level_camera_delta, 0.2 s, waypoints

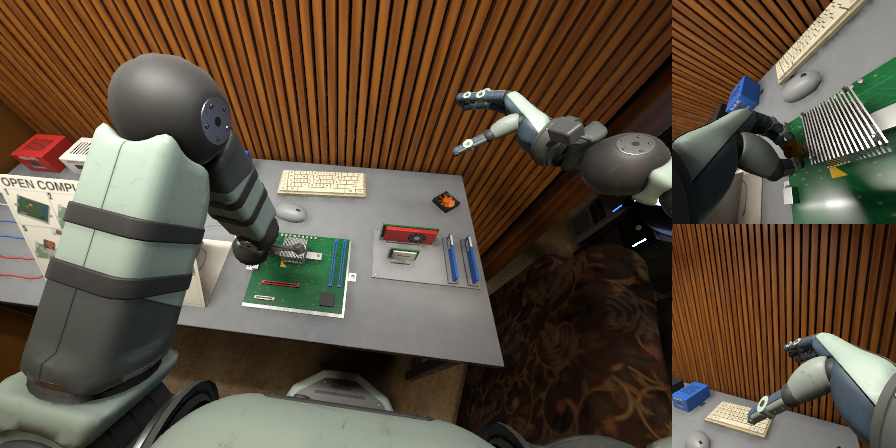R 204 253 381, -79 50 35, 19 -34 92, 81, tips 13 -10 103, 18 89 104, 3 90 105, -11 90 102. L -173 593 349, -1 100 2, 27 3 -96, 20, tips 12 -21 104, 20 -56 105, 5 -52 105, -8 -34 56. Base. Head 7 54. Camera 650, 0 81 58, 100 0 0

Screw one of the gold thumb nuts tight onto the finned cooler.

R500500500500500500500 L503500500500518499482t503476492i499511497m500510495r500500498 B500500500
